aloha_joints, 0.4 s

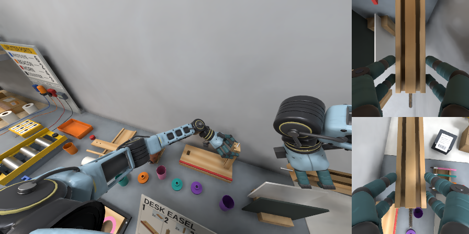R joints 128 42 -118 121 -83 107 62, 400 -258 362, 7 -57 -82, -99 -12 0, 41, tips 19 -28 130, 19 29 131, -19 29 131, -19 -29 131. L joints 51 9 -59 57 -73 53 14, 545 -117 185, 1 -91 -42, 100 0 1, 47, tips 18 32 131, 19 -32 131, -19 -31 131, -19 32 131. Torso joints 753. Base. Head 22 41. Camera 133 30 700, 70 28 -66, 37 -93 0
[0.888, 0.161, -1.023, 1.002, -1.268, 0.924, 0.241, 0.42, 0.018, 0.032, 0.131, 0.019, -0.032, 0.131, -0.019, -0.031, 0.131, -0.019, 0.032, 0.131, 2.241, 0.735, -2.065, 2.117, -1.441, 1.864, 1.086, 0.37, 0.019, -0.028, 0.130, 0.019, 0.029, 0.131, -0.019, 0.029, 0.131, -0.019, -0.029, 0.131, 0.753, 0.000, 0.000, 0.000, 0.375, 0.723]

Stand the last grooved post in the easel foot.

[0.894, 0.202, -1.022, 1.063, -1.270, 0.931, 0.282, 0.61, 0.018, 0.042, 0.131, 0.019, -0.042, 0.131, -0.019, -0.042, 0.131, -0.019, 0.042, 0.131, 2.241, 0.732, -2.064, 2.117, -1.441, 1.866, 1.088, 0.24, 0.019, -0.007, 0.123, 0.019, -0.006, 0.116, -0.019, -0.006, 0.117, -0.019, 0.005, 0.117, 0.753, 0.000, 0.000, 0.000, 0.375, 0.723]
